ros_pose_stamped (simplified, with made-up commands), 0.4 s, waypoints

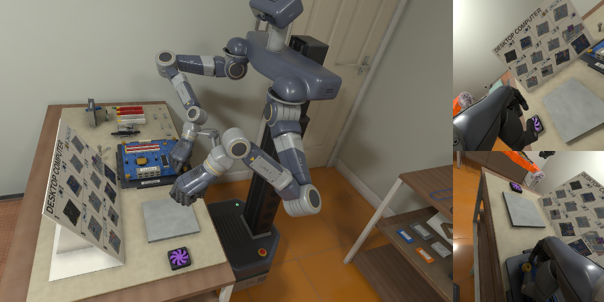R 370 54 35, 0 0 -100, 72 69 0, 10, tips 14 29 107, 18 64 107, 7 44 75, -10 41 66, -21 39 59. L 433 350 182, 0 0 -100, -100 1 0, 10, tips 18 -29 107, 17 -64 108, 6 -44 74, -10 -40 66, -22 -39 59. Base. Camera 616 904 797, -37 -73 -58, -92 36 14
right_pose: {position: {x: 0.3703, y: 0.0539, z: 0.0351}, orientation: {x: 0.391, y: 0.920, z: -0.001, w: 0.001}}
right_gripper: {position: 0.0096}
right_thumb: {thumb_x: 0.0139, thumb_y: 0.0293, thumb_z: 0.1070}
right_index: {index_x: 0.0177, index_y: 0.0640, index_z: 0.1075}
right_middle: {middle_x: 0.0066, middle_y: 0.0437, middle_z: 0.0745}
right_ring: {ring_x: -0.0101, ring_y: 0.0407, ring_z: 0.0656}
right_little: {little_x: -0.0210, little_y: 0.0394, little_z: 0.0595}
left_pose: {position: {x: 0.4335, y: 0.3502, z: 0.1815}, orientation: {x: -0.704, y: 0.710, z: 0.000, w: 0.001}}
left_gripper: {position: 0.0097}
left_thumb: {thumb_x: 0.0178, thumb_y: -0.0294, thumb_z: 0.1066}
left_index: {index_x: 0.0175, index_y: -0.0644, index_z: 0.1082}
left_middle: {middle_x: 0.0065, middle_y: -0.0438, middle_z: 0.0742}
left_ring: {ring_x: -0.0099, ring_y: -0.0399, ring_z: 0.0659}
left_little: {little_x: -0.0216, little_y: -0.0388, little_z: 0.0593}
base: {forward: 0.0000, left: 0.0000, turn_left: 0.000}

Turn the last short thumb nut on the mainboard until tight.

right_pose: {position: {x: 0.3615, y: 0.0528, z: 0.0348}, orientation: {x: 0.391, y: 0.920, z: 0.000, w: 0.001}}
right_gripper: {position: 0.0088}
right_thumb: {thumb_x: 0.0187, thumb_y: 0.0302, thumb_z: 0.1060}
right_index: {index_x: 0.0177, index_y: 0.0642, index_z: 0.1073}
right_middle: {middle_x: 0.0065, middle_y: 0.0437, middle_z: 0.0737}
right_ring: {ring_x: -0.0102, ring_y: 0.0407, ring_z: 0.0654}
right_little: {little_x: -0.0215, little_y: 0.0395, little_z: 0.0589}
left_pose: {position: {x: 0.4328, y: 0.3506, z: 0.1818}, orientation: {x: -0.704, y: 0.710, z: 0.000, w: 0.001}}
left_gripper: {position: 0.0099}
left_thumb: {thumb_x: 0.0177, thumb_y: -0.0294, thumb_z: 0.1066}
left_index: {index_x: 0.0173, index_y: -0.0641, index_z: 0.1081}
left_middle: {middle_x: 0.0065, middle_y: -0.0439, middle_z: 0.0745}
left_ring: {ring_x: -0.0100, ring_y: -0.0398, ring_z: 0.0656}
left_little: {little_x: -0.0214, little_y: -0.0388, little_z: 0.0593}
